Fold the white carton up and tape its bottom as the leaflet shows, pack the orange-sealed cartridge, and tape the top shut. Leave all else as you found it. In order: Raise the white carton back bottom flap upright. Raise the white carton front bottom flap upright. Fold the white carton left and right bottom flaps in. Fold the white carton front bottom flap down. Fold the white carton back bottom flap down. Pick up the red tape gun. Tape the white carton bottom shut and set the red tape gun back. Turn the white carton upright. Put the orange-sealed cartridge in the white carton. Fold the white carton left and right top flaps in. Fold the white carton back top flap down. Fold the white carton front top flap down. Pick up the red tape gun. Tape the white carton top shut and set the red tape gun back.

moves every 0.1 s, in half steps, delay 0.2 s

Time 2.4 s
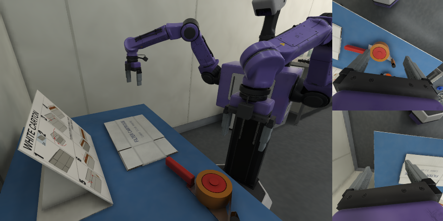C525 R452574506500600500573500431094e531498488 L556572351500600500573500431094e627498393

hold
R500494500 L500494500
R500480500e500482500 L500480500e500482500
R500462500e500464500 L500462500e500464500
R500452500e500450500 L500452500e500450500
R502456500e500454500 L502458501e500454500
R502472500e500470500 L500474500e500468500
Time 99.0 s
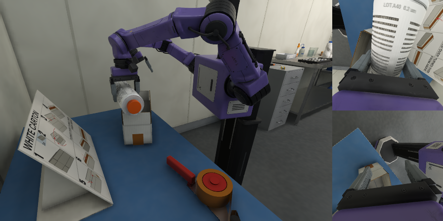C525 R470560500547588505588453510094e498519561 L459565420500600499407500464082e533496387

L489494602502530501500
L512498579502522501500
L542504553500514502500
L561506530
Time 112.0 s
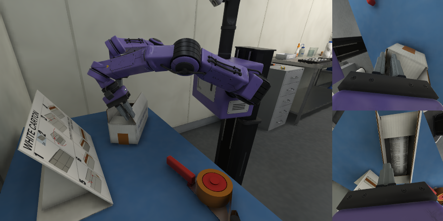C525 R445571451500600500600500502000e483522525 L464585413547588501412547499007e516519387

R528468538502496483540e507490527 L506504499498508500500
R551476570502494468540e509494551 L510504498500510500500
R571490593504492458540e512500571 L512504499500510500500
R583496609504490450540e517502582 L521506501500504500500
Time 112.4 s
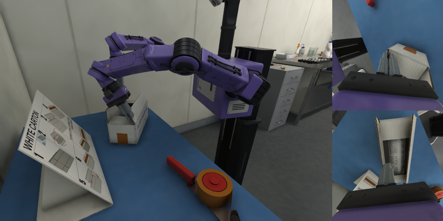C525 R448566455506600500600494503018e485520530 L464585413547588499412547502006e516518387

R586500610503490448540e521502581 L530506503498496500500
R577504600504490451522e523504573 L539506507498488500500
R562510581504492460500e518506555 L541508508500486498500
R538520552504494474500e508512533 L542508510500484498500
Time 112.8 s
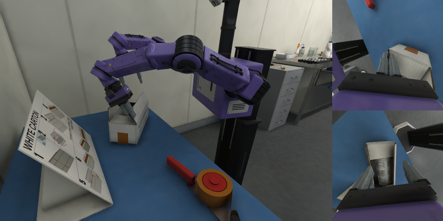C525 R461566473533594503594467508094e488520544 L468585412546589498411546503006e519515384

R519530524 L542508510501484496500
R506538507 L539506509501484498500
R502538500 L537506507501486498540
R500534500 L526504506500488498540
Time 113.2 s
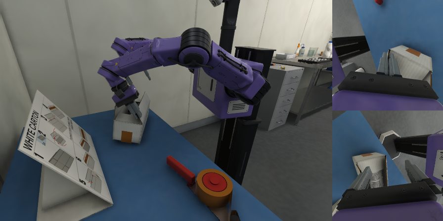C525 R468569482546589505588454510094e489523549 L474585414546589503411546495006e523511380

R500526500 L516504504500494498533
R500514502 L505498503
R500506500 L498496500500500500540
L492492500500500500540
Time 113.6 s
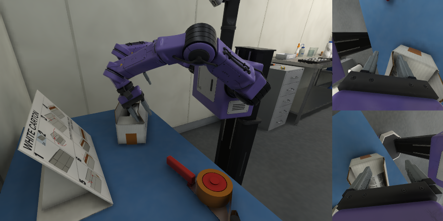C525 R468575482546588506588453510094e488525549 L479586415546589505412547490051e525509378

L488488501500500500514
L486490502
L488490501
hold
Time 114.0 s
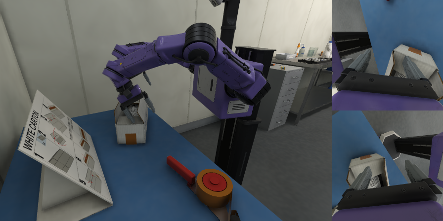C525 R468575482546588506588453510094e488525549 L477585415546588505412547490094e524509379

hold
hold
L500500500
hold
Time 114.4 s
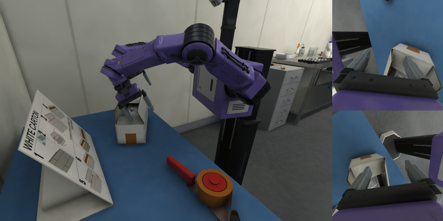C525 R468575482546588506588453510094e488525549 L476584415546588505412547490094e524509380

hold
R500510500500502500500 L493500498500502500500
R501522498500506500500 L486502495500506500500
R501538496500510500500 L478506493500510500500
R501548496500512500500 L474510494500512500500
R501548498500510500500e494532510 L478516495500510500500
R501544498 L487518497
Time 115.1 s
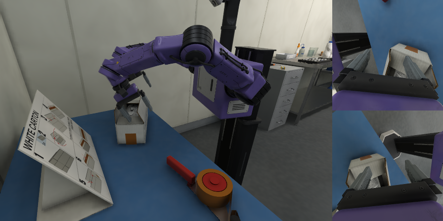C525 R468580481546588504588453507094e488528550 L473584415547588504412547493094e521512382

R501532498500504500500 L496518499
R500522498 L498516499
R496516499 L493516498
R490516501500500498495 L489516499500500498495
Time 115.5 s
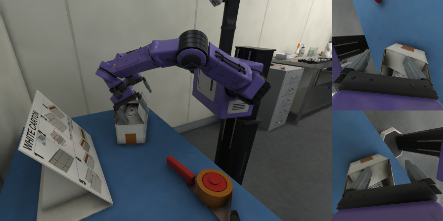C525 R468586481546589502589454503094e487532551 L471586414546589502411546497093e520514383

R485518500 L485518498
R482518501501500498490 L483518498500500498490
R479518499501500498500 L479518499
R480516501501500498489 L481518499500500498490
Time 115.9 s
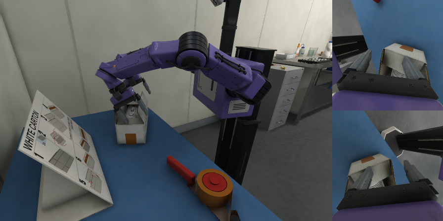C525 R468587481546589501589454503076e486532550 L470587414546589502411546497076e519515384

R480518501 L481518499
R482518501500500498490 L483518498500500498490
R480518501 L481518499
R479518499502500500490 L481518499500500498489
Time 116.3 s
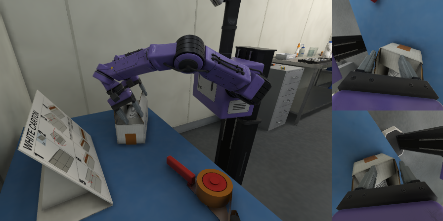C525 R465589481546589501589454503053e486533549 L467589414546589502411546497054e517518386

R477520500 L479520499
R479518499501498498490 L479520499500500500489
R479520499 L479522499
R482518501500500500489 L481518499500498500490
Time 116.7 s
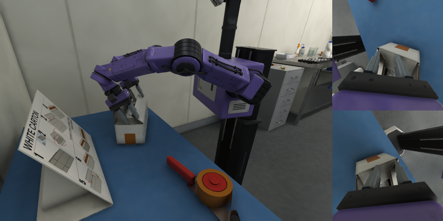C525 R462590481546589502589454503032e485534547 L465590414547588502412547497031e515521387

R484518500500500500500 L484520500
R488514501500500500495 L489514499500498500495
L492514500
hold
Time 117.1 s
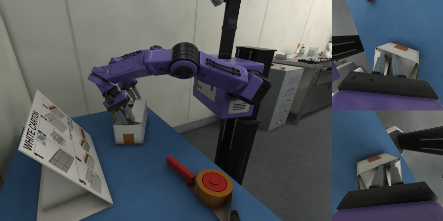C525 R461591481547588501588453504016e484534546 L463591414547588502412547497016e514523389

hold
R494512501 L498512499
R498512500502498501500 L502512500500498500500
R502512500502496501500 L510512499500496500500
R508510500502494501500 L521512501500494500500
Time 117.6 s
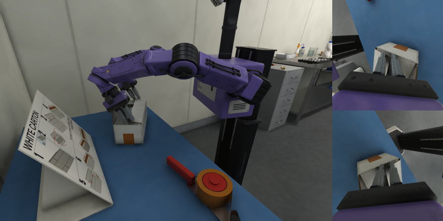C525 R461591481547588501588453504016e484534546 L463591414547588502412547497016e514522388

R515510500500492500500 L531510500500492500500
R518510499500492500500 L537510501500492500500e518480465
R521510501500492500500 L537510501500492500500e519480468
R520510499502492500507 L537510501500492498500e518482473
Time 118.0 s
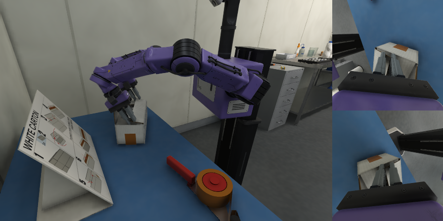C525 R462591480547588503588453507016e484534547 L468591414546589504412546493016e517518385

R516508500502492500500 L531510500500494498500e515484480
R510508499 L525508502500496498506
R506504500 L516508500
R504500499 L510506499
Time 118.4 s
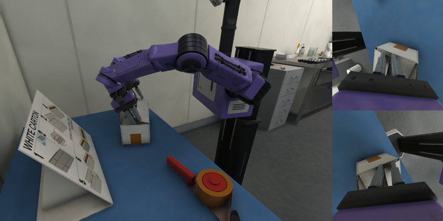C525 R464591480546589505588454510022e485533547 L472591414546589505412546490020e520515381

R502490500 L506502499
R503478497 L503496497
R512460499e505486505 L508488498
R522444498 L514480497
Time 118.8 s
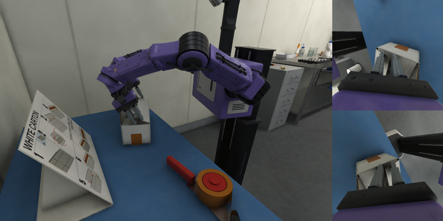C525 R465589480546588506588453510023e485532547 L473590414546588506412547490022e520514380

R527432499 L516480498
R521424493499500504477 L516484498
R500432469497500513500 L510492499
R475450444498500525500 L504496499500498500500
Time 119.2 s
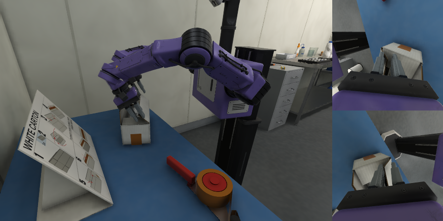C525 R469576480545589505589455511000e487527548 L475586414547588505412547490022e522511379

R450474416497500536500e485484440 L500500500
R433490397495500545500e479496427
R426500389494500549500e478504423
R427502393492500550500
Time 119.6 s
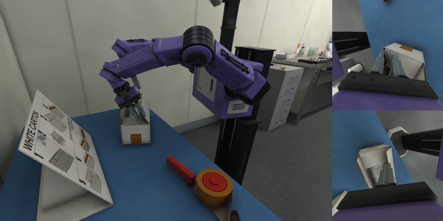C525 R462571468528596504595472511000e486523539 L476586414547588506412547489022e523511379

R440502412494500541500
R457502437495500530500
R475502465496502517500
R488502485
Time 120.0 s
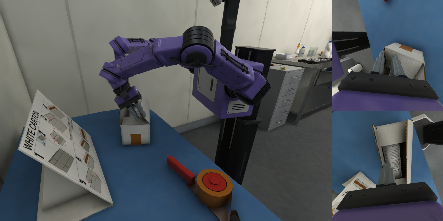C525 R451572451503600501599497512000e483522527 L475586414547588506412547489022e523511379

hold
hold
hold
R496510501
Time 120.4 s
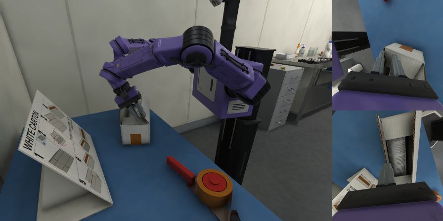C525 R450572450500600500599500511000e483523526 L475586414547588506413547489022e523511379

R490520502
R490532502500502500500
R494534501
R509530502e496516509
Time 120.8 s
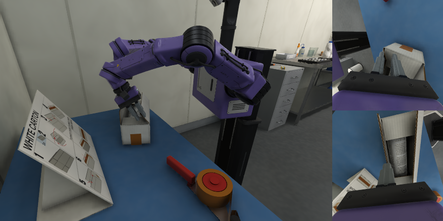C525 R449574450500600500599500511000e483524526 L475586414547588506412547489022e523511379

R521520503e500508515
R530516505e500506516
R534520506e500504516
R536526505e500506516
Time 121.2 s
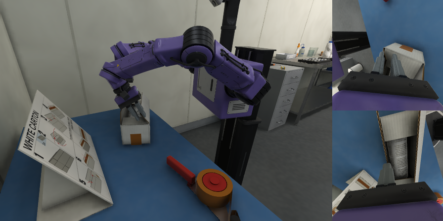C525 R451577450499600500599501510000e482525528 L476586414547588506412547489022e523511379

R536530505e500508515
R532536504e497514513
R528540503
R524544504
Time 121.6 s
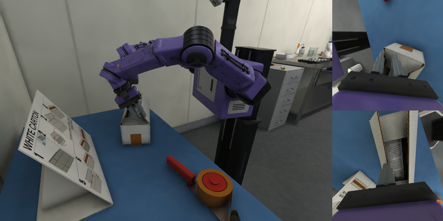C525 R457580451499600500599501510000e483525531 L476586414547588506412547489022e523511379

R519546503
R513548503
R509548502500502500500
R505542503
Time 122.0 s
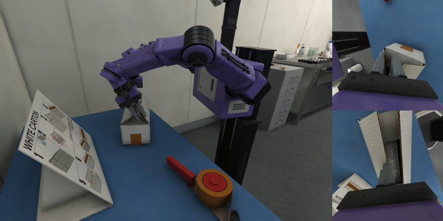C525 R462585451500600500599500510000e482527532 L476586414546588506412547489022e523511379

R500532502
hold
R496512501
R496510501
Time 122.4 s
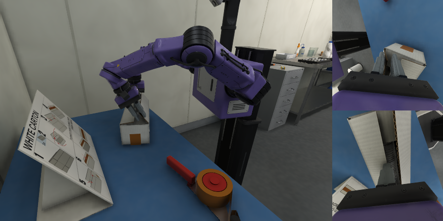C525 R463590451500600500600500509000e482529533 L476586414547588506412547489022e523511379

hold
R496508501
hold
hold
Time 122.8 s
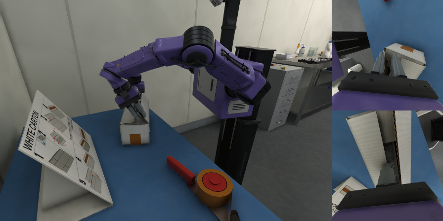C525 R463591451500600500600500509000e482529533 L476586414547588506412547489022e523511379

R494500501
R492490502
R488476501e502494500 L498498500
R484464500e503488497 L498494500500500500496
R479450499e504484493 L494478501
R475440500e506476492 L492460500500502500500
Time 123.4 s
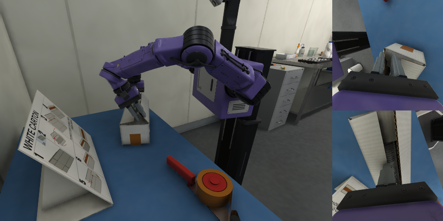C525 R462587451500600500600500509000e482528533 L476586414547588506412547489020e523511379

R477430506500494502500e509472496 L497440497502506500500
R480420520503486503540e512468505 L506428492504514499540
R485422545506468507540e515474527 L522434480510530498540
R485428572507450511540e517484551 L533446467516548496540
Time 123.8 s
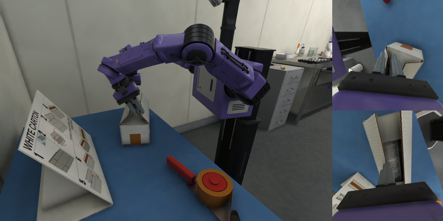C525 R458577452499600500599501511000e484523532 L475578413547588505412547491018e525508380

R486442599509432512540e520500578 L542464454519564495516
R486450615512420514540e526510593 L546474447521572495500
R486454623514414515513e529522598 L550480444523578494500
R486456623515412517500e535530598 L549482442525578494500
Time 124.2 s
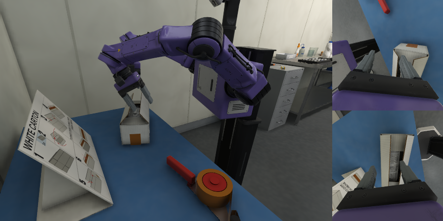C525 R455565465493600503591505541092e487522544 L480569407549587499415548521070e530505373

R486454621515412517500e542534599 L547488443525580494500
R486456621515412517500e547540595 L545496441525580494500
R486456621515412517500e552544590 L543508444525580494500
R488456623515414517500e557546585 L544518445523580494500
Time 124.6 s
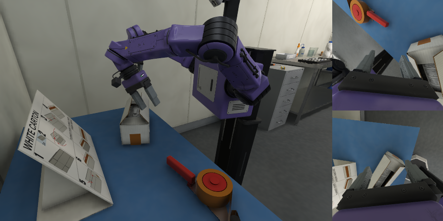C525 R453557486481598503556509582094e494528561 L489566397549587489437543564070e536507362

R488456621515418517500e561544577 L542528446523580494500
R489456620514426515500 L540534446523578494500
R490458616511442512500 L538536447525578494500e543544442
R490460608508460508500 L539536449525578494500e547536449
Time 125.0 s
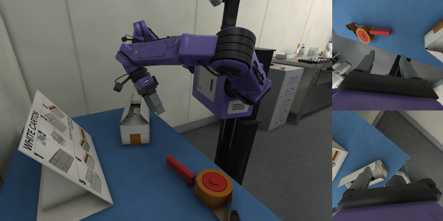C525 R450549507470595498507505600094e504535575 L496570388543588479478533592070e542515350

R493470586505478503500 L539536451525578494500
R495478561502490501500 L539536451523578494500e558550446
R498488532 L540538448523578494500e563558449
L542540446523578494500e574564450
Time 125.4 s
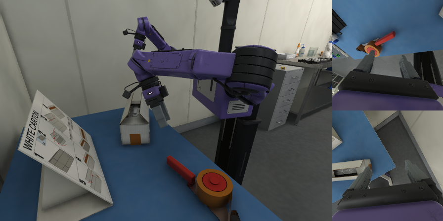C525 R449542526466594494482500598094e512538582 L504577378534590473530516594070e551523340

L547544443523572494500
R500500500 L551546440519562495500
L549544442514544497500
L544538447508526498500
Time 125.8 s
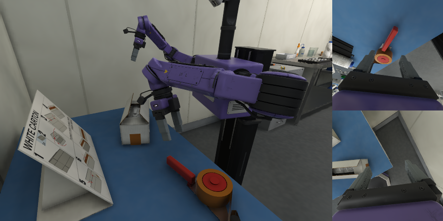C525 R449541528466594494482500598094e513538582 L511583369525593473565504576070e565535332

L530526463
L517514479
hold
hold
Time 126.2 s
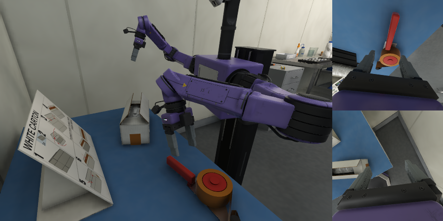C525 R449541528466594494482500598094e513538582 L518589361522594474577500564070e576542329

hold
hold
L502516500
L504536499500502500500
